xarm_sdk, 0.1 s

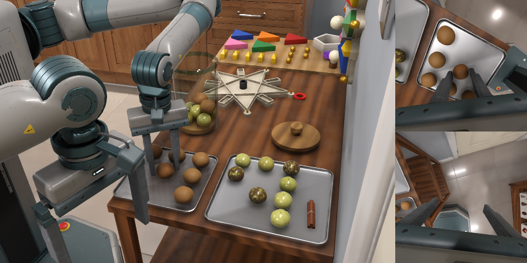R 605 -221 166, 0 0 -100, -27 -96 0, 128. L 500 106 31, 0 0 -100, -74 -67 0, 47. Base. Camera 925 -511 636, -39 73 -56, 90 44 -5
right.set_servo_cartesian([604.9, -221.2, 166.0, 179.9, 0.0, -15.9])
right.set_gripper_position(850)
left.set_servo_cartesian([499.8, 105.7, 30.9, -179.9, -0.2, -47.9])
left.set_gripper_position(314)
base.move(0.0, 0.0, 0.0)

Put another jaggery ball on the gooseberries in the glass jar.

right.set_servo_cartesian([605.2, -221.4, 165.8, 179.9, 0.0, -15.9])
left.set_servo_cartesian([499.7, 105.8, 31.3, -180.0, -0.2, -47.9])
left.set_gripper_position(301)
base.move(0.0, 0.1, 0.0)
